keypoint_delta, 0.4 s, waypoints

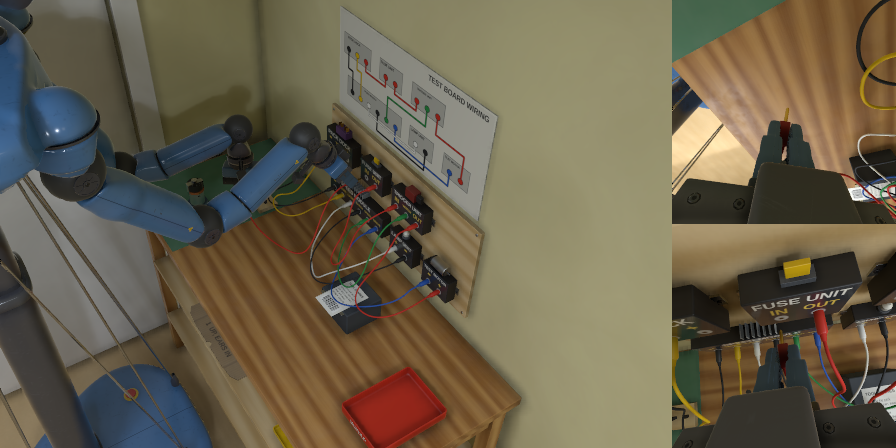R 39 1155 1419, 49 82 31, 54 0 -84, 10. L -249 1266 1448, 0 98 -20, 100 -1 -3, 10. Base. Camera 1437, 0 68 73, 100 0 0

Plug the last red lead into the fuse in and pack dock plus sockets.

R500500500505500493494500509 L513474481497503558519503571 B500500500
